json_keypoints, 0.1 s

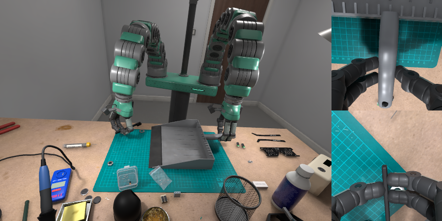R 811 -142 826, 6 -12 -99, -42 -90 8, 1, tips 0 -10 129, 12 7 130, -12 7 130. L 737 259 857, 0 0 -100, -96 -27 0, 16, tips 0 17 145, 12 -16 147, -12 -16 147. Camera 1266 128 1214, -86 -17 -48, -23 97 7
{"right": {"points": [803.9, -127.8, 945.4, 815.2, -132.3, 825.5, 806.5, -150.9, 827.2], "thumb": [0.0, -10.2, 128.7], "index": [11.5, 7.5, 129.9], "middle": [-11.5, 7.5, 129.9]}, "left": {"points": [737.0, 259.5, 977.3, 720.2, 254.3, 857.3, 754.5, 264.0, 857.3], "thumb": [0.0, 16.7, 144.9], "index": [11.5, -16.0, 146.5], "middle": [-11.5, -16.0, 146.5]}}

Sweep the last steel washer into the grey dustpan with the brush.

{"right": {"points": [810.8, -116.4, 943.2, 822.5, -119.5, 823.4, 816.9, -138.6, 825.0], "thumb": [0.0, 4.6, 117.9], "index": [11.5, -4.8, 122.5], "middle": [-11.5, -5.3, 122.3]}, "left": {"points": [737.3, 259.7, 977.6, 727.3, 256.4, 857.6, 747.3, 262.1, 857.6], "thumb": [0.0, -10.4, 130.1], "index": [11.5, 6.9, 136.6], "middle": [-11.5, 6.9, 136.6]}}
